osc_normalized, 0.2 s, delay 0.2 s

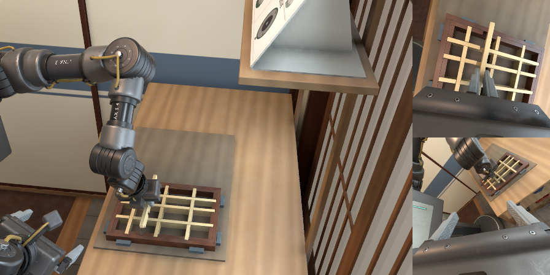R 481 -71 1113, -23 78 -59, 93 -1 -38, 110. L 481 276 861, -1 44 -90, 94 30 14, 9. Base. Camera 953 -467 1804, -29 72 -63, 92 40 3

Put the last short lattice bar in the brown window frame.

[0.000, 0.000, 0.000, 0.000, 0.000, 0.000, -1.00, 0.001, 0.000, -0.008, 0.000, 0.000, 0.000, 1.00, 0.000, 0.000, 0.000]
